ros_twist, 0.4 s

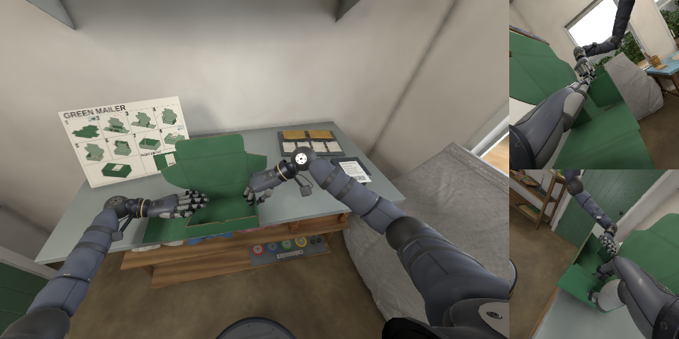R 491 -75 902, 1 22 -98, 0 98 22, 4, tips 15 38 122, 22 57 124, 5 57 124, -10 43 56, -22 42 51. L 498 157 844, -6 -61 -79, -5 80 -60, 27, tips 48 -106 74, 26 -144 97, 4 -153 102, -18 -145 98, -39 -123 85. Base. Camera 125 -15 1427, 70 -11 -70, -16 -99 0

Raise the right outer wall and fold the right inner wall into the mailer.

right_twist: {linear: {x: 0.000, y: 0.000, z: -0.010}, angular: {x: -0.11, y: 0.00, z: 0.06}}
right_gripper: {position: 0.000}
right_thumb: {thumb_x: 0.000, thumb_y: 0.000, thumb_z: 0.000}
right_index: {index_x: 0.000, index_y: 0.000, index_z: 0.000}
right_middle: {middle_x: 0.000, middle_y: 0.000, middle_z: 0.000}
right_ring: {ring_x: 0.000, ring_y: 0.000, ring_z: 0.000}
right_little: {little_x: 0.000, little_y: 0.000, little_z: 0.000}
left_twist: {linear: {x: 0.001, y: 0.000, z: -0.001}, angular: {x: 0.00, y: 0.00, z: 0.00}}
left_gripper: {position: 0.033}
left_thumb: {thumb_x: 0.002, thumb_y: 0.001, thumb_z: 0.000}
left_index: {index_x: 0.000, index_y: 0.000, index_z: 0.000}
left_middle: {middle_x: 0.000, middle_y: 0.000, middle_z: 0.000}
left_ring: {ring_x: 0.000, ring_y: 0.000, ring_z: 0.000}
left_little: {little_x: 0.000, little_y: 0.000, little_z: 0.000}
cmd_vel: {linear: {x: 0.000, y: 0.000}, angular: {z: 0.000}}
